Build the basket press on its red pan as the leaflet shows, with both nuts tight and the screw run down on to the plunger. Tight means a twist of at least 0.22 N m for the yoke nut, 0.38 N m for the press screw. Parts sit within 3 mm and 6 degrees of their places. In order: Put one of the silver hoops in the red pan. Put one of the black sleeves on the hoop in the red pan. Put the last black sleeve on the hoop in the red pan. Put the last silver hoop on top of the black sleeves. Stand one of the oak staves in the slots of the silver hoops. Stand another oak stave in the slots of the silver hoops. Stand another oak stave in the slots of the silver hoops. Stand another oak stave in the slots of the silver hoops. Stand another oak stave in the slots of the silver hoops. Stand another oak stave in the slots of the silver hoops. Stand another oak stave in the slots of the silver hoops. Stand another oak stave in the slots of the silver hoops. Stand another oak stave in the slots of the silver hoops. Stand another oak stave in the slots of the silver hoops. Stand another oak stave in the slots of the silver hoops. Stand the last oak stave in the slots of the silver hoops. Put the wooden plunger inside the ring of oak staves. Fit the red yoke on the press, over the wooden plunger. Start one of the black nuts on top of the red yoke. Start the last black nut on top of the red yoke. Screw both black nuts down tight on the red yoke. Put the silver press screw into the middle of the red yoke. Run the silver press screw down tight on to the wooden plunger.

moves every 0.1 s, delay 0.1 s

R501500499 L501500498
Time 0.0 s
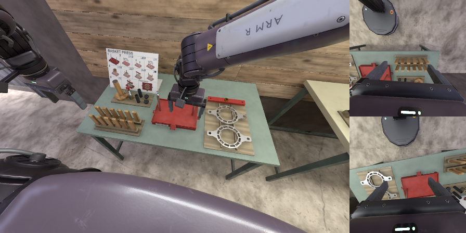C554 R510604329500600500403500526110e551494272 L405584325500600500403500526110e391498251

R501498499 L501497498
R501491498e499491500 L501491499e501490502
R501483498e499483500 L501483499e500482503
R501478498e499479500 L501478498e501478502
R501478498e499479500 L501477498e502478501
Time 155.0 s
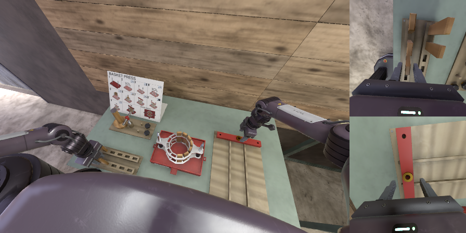C554 R603676339500600500474500403066e603567276 L398670300500600500526500597030e370550253

hold
hold
hold
hold
L501500499
L501499499
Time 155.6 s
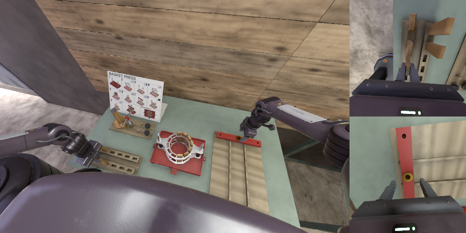C554 R603676339500600500474500403066e603567276 L398670300500600500526500597011e370550253

L501494499
L501487499
L501475499
L501465498
L507462498
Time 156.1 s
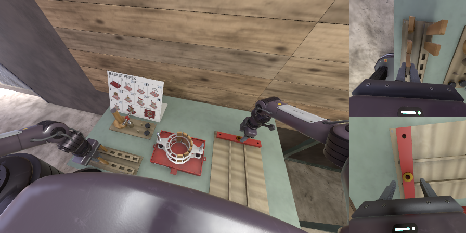C554 R603676339500600500474500403066e603567275 L398664300500600500526500597011e370549248

L515465499500501500500e500502489
L530472501500502500500e500504505
L543479502500503500500e498504522
L549486501499504500500e497505535
L551489501499504500500
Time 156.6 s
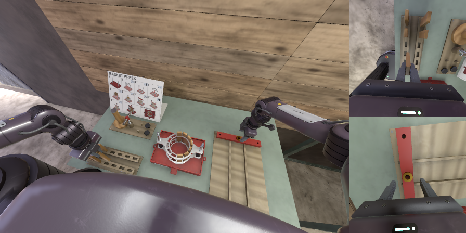C554 R603676339500600500474500403066e603567276 L411647301500600501528499596011e371549246

L551490501500504500500
L551490501500504500500
L551489501500504500500
L552489501500504500500
L552490501500504499500
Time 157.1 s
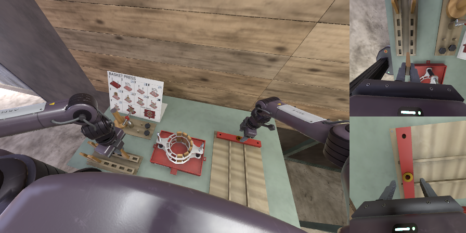C554 R603677339500600500474500403066e603567275 L438640302499600500536500593011e374551275

L552490501500504499500e539492564
L552490501500503500500e549481561
L551489501500503500500e554473554
L552490501500504500500e560467546
L550490501500504500500e559469535
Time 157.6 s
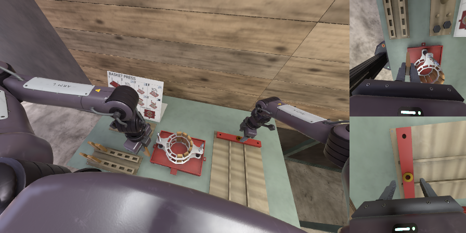C554 R603676339500600500474500403066e603567275 L467634303500600500542500591011e397544308

L549490501500504499500e556478524
L546491500500504499500e551479516
L538495500500503500500e544483511
L529500500500502500500
L517504500500501499500
